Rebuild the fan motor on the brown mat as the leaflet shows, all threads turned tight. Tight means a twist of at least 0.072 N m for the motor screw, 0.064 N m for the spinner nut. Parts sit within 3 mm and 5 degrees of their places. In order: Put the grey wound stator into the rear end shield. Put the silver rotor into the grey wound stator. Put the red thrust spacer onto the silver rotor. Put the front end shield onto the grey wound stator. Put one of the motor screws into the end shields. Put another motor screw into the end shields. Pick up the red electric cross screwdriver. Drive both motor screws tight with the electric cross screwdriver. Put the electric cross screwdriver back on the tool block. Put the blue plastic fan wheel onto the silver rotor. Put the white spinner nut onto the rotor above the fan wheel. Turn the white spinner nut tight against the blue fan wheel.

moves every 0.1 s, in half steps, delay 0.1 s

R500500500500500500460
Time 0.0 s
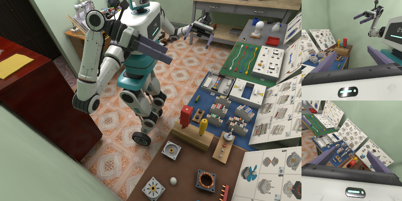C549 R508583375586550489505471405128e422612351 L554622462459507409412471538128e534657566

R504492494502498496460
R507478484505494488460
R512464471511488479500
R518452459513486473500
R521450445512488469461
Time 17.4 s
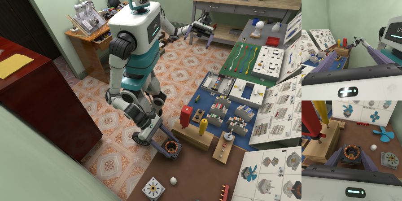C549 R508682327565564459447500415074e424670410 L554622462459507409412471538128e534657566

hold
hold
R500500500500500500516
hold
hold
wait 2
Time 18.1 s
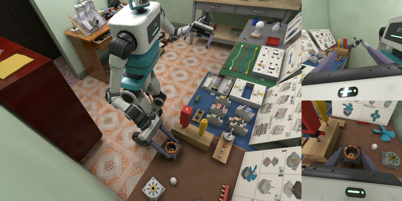C549 R508682326565564459447500415090e424670410 L554622462459507409412471538128e534657566

hold
R494496504
R483484513
R471472520
R463466524e477494517
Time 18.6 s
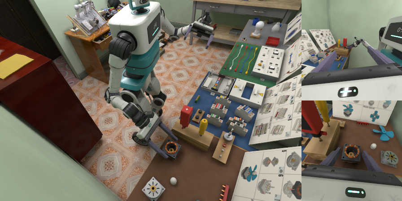C549 R505679329565564459447500415090e422669412 L554622462459507409412471538128e534657566

R461464524e477494517
R463464524
R463464524
R461460526
R467468520
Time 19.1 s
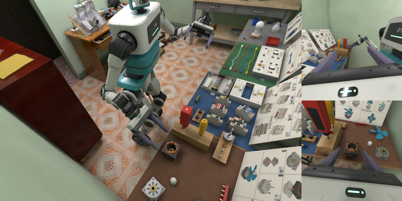C549 R494669336565564459446500416090e415667416 L554622462459507409412471538128e534657566

R485486511
R498498502
hold
hold
L511510509506494498495
L523522519512486495488
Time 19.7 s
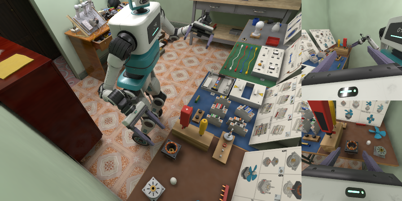C549 R492667337565564459447500415090e413666416 L554622462459507409412471537128e534657567

L532532528516480491500
L538540536518478491480
L542542538520476491500
L542542538522476491492
L542542538521476489500
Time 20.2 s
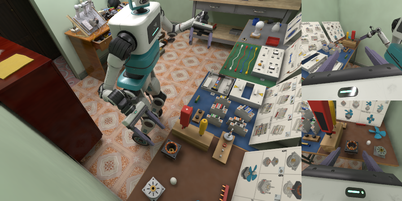C549 R492667337565564459447500415090e413666416 L564632471479525406404474514100e529652579

L542542540521476489493
L542542540522476491500
L542542540522476491492
L542540540519474489500e477484527
L542540542519474489493e477486523
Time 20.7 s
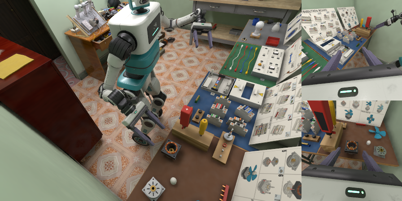C549 R492667337565564459447500415090e413666416 L576644482504545411402483487085e523646589

L542540544522476491500e483484521
L542540544522476491492
R500500500 L542540542522474491500
L538536540520476491500
L523522525512486493500
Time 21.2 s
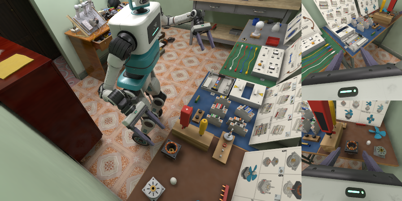C549 R492667337565564459447500415090e413666416 L587654494528559425407497463070e518643594

L509508510
hold
hold
hold
B501500495
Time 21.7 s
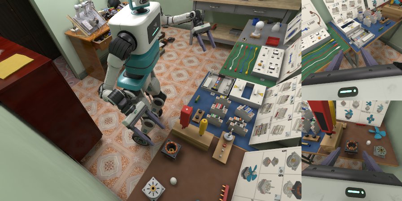C549 R492667337565564459447500415090e413666416 L589656496532561428409500459070e518642594

B502500487
B504500478
L500500498 B505500469
R498500500 B506500460
B508500452
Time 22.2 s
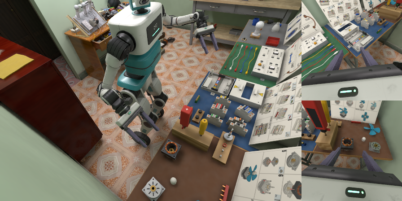C549 R480667334561564453439500421090e409666420 L592656483525561425405500468070e530642588

B509499446
L500500498 B510499439
R498502498 B511499433
B512499428
R500500500 B512499425
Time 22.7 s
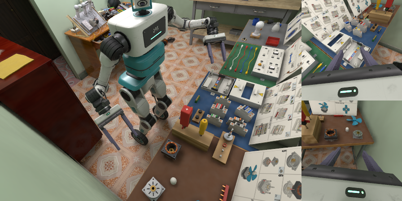C549 R448667331548564440422500438090e401666432 L593656449507561421400500491070e558642565

B513499422
B513499420
L500500498 B513499419
B513499420
B513500422
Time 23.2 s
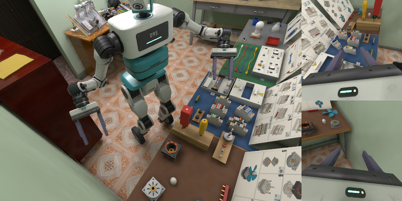C549 R410667338528564428407500464090e394666449 L583656407483561423402500522070e585642528

B513500424
B512499427
B511499432
B510499437
L502500502 B509499443
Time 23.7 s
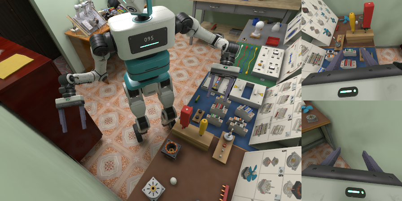C549 R378667354508564423400500490090e393666465 L563656374463561430412500547070e598642490

B508500451
B507500459
R502500500 B506500466
L500500502 B504500475
R500500498 B502500484
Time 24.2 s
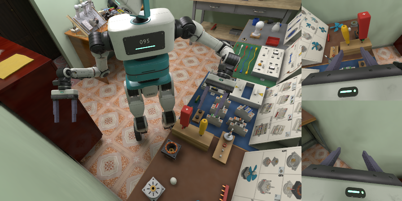C549 R364667366496564423400500505090e395666474 L550656359453561437420500560070e601642469

R502498498 L502498502
hold
R500500500
hold
hold
R500500500 Le506490502
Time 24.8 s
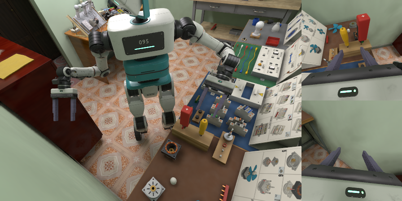C549 R363667367495564423400500506090e395666474 L549656358452561437420500561070e601642468

Le518470505
Le526454507
Le528448506
Le522456505
hold
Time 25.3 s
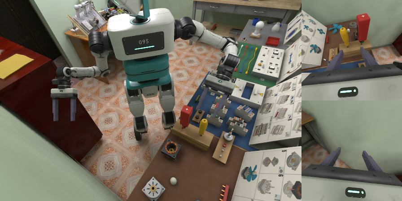C549 R363667367495564423400500507090e395666474 L549656358452561437420500561070e607631469

hold
L502500500500498500496
L516504493502486500500
L529508486502472500491
L537510484504466500500
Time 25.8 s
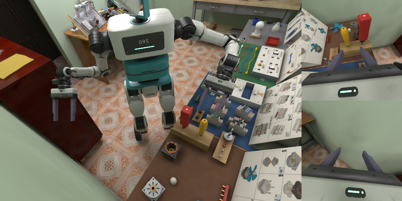C549 R363667367495564423400500507090e395666474 L551657357457562434416500555061e607631470

L539508486504466500496
L539508486504466498500
L539510486504466498496
L537508486502466500500
L535508488502466500495
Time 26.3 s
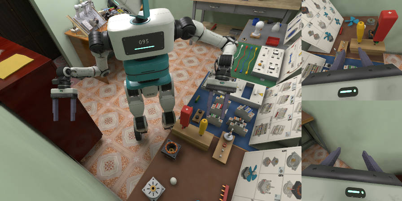C549 R363667367495564423400500507090e395666474 L563660353482565426402499522053e605636469

L532508490504466498500
L531510488504466498496
L533512486504466500500
L535514484504468500496
L529518482504468498500
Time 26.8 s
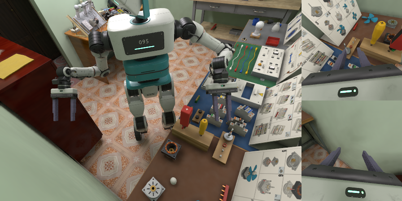C549 R363667367495564423400500507090e395666474 L572662349506567426400499490040e600644461

L519520481502470498500
L509512487502480500500
L504506496
hold
hold
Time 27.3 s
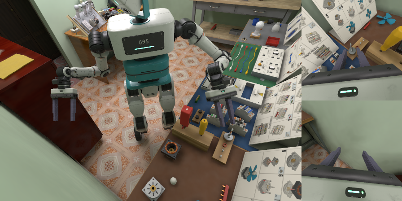C549 R363667367495564423400500507090e395666474 L575665347518568429403500475040e596649455

hold
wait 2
L503510486
L506522472500498498500
L506526470
L505524474498500500500
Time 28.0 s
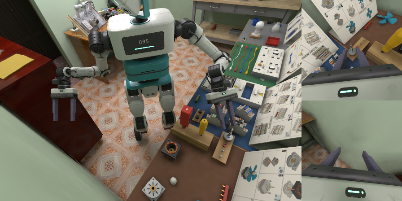C549 R363667367495564423400500507090e395666474 L575669343519568429403501475040e594651452

L505522478
L505520480
L503514484
L504508492
hold
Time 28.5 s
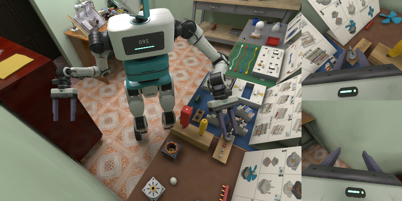C549 R363667367495564423400500507090e395666474 L577674337518568429403500475040e593652451

hold
hold
L500500500500500500460
hold
hold
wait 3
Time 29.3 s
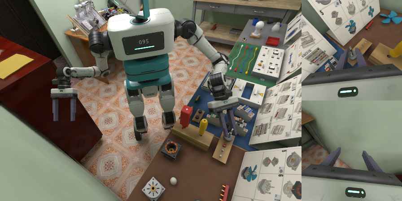C549 R363667367495564423400500507090e395666474 L577674337518568429403500475010e593652451

hold
hold
L500490500
L500474500
L494452492
L485436483
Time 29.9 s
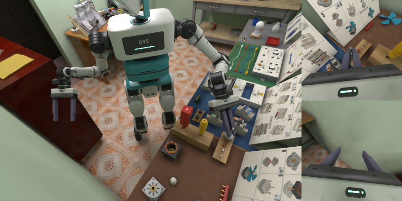C549 R363667367495564423400500507090e395666474 L576667336518568429403500475010e593651448

L472428467
L463424454
L457424448
L453424448e485456407
L448432457498498500500e500438420
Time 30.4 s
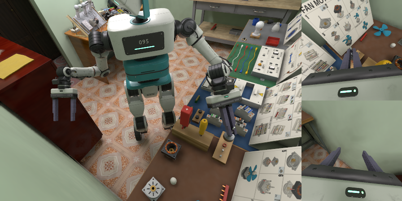C549 R363667367495564423400500507090e395666474 L566649325519568429403500475010e588645424

L442442469e498440432
L433456484e491448442
L422470496e491448450
L412482509e490448454
L407492521e482452455
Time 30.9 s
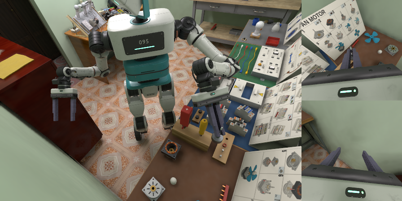C549 R363667367495564423400500507090e395666474 L547639321520568429404501474010e586630408

L403496525e473454453
L403500525500500502500e467450452
L411506525e464452456
L423514522e464462464
L441534517500500500500e473466473
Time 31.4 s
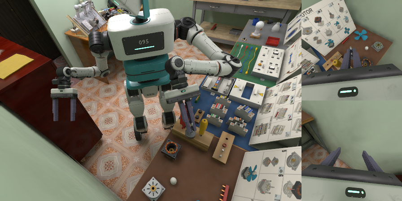C549 R363667367495564423400500507090e395666474 L522640328520568429404500473010e578618396

L462562510e485472485
L480570505e502482496
L492560504500500502500e500488498
L498542502e504488500
L500522500e500486498
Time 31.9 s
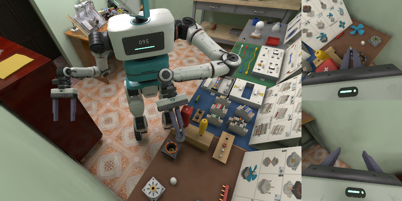C549 R363667367495564423400500507090e395666474 L517656329521568429404501472010e576613394

L500512500e502494500
Le502502502
hold
hold
hold
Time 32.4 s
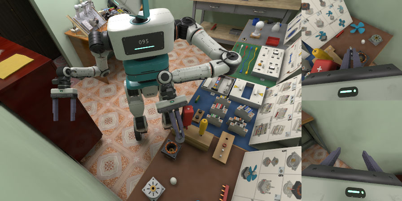C549 R363667367495564423400500507090e395666474 L517657329521568430404501472010e576612394

hold
hold
hold
hold
L482510495
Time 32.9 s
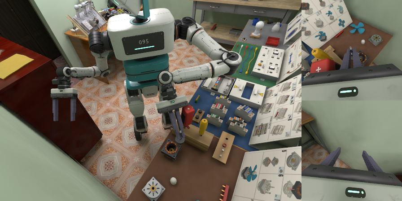C549 R363667367495564423400500507090e395666474 L517657329521568429404500472010e576612394

L461522490
L453530486
L457530488498500502500e459504482
L474524491e475490487
L490512497e492488494
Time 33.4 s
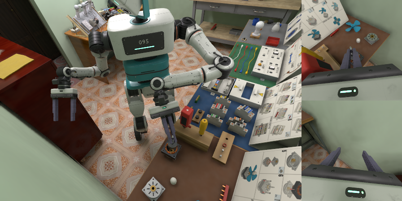C549 R363667367495564423400500507090e395666474 L507664326521568429404500472010e567613389

L498512500
L498520500
L498526500
L498526500
L500522502
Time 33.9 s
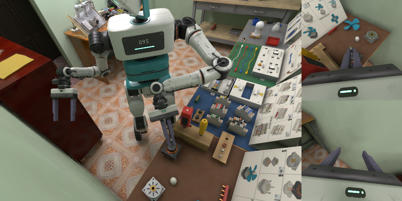C549 R363667367495564423400500507090e395666474 L507670326520568429404499472010e566615390

L500518502
L500516500
L500518500
L500512502
hold
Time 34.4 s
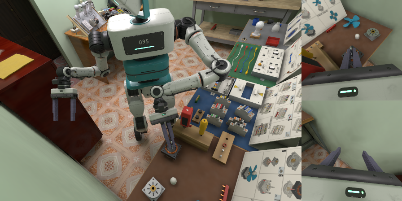C549 R363667367495564423400500507090e395666474 L507675326520567429404499472010e566618390

hold
L500502502502500500519
hold
hold
hold
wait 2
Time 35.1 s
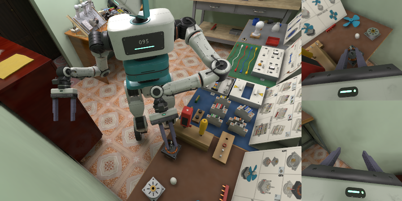C549 R363667367495564423400500507090e395666474 L507675326520568429404500472029e566618390

L498494504
L497486512
L495478520e498480494
L493474526e497464490
L491460526e497460490
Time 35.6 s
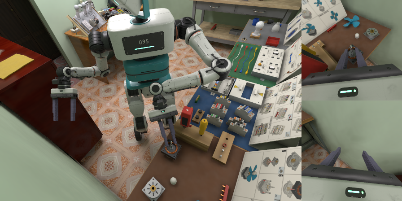C549 R363667367495564423400500507090e395666474 L505670331520568429404500473029e566614389

L491440523500502500500e502462494
L495420516500504500500e510458497
L498404506500506500500e512448499
L498396500502508500500
L500396498502508498500
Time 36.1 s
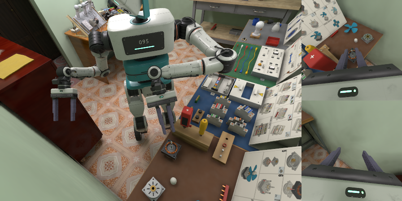C549 R363667367495564423400500507090e395666474 L504645334516568428402500478029e568601389

L514410495500508498500
L538432490500508500500
L563458483500508500500
L585482477500510500500
L599496475500508500500
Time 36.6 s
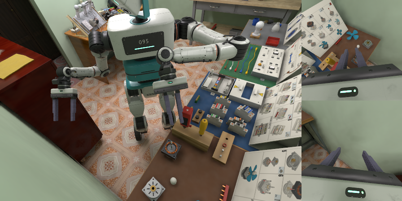C549 R363667367495564423400500507090e395666474 L517632330511568427401500485029e583594397

L603502472500508500500
L601502473500508500500e576506574
L601504475500508500500e566506575
L595510483500508500500e556508573
L586522491500508500500
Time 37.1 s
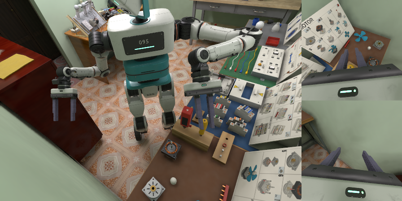C549 R363667367495564423400500507090e394666474 L545634324505568427400500493029e602596417

L574538504500508500500
L563556517500508500500
L554570529500508500500
L546580538500508500500
L540588542500508500500
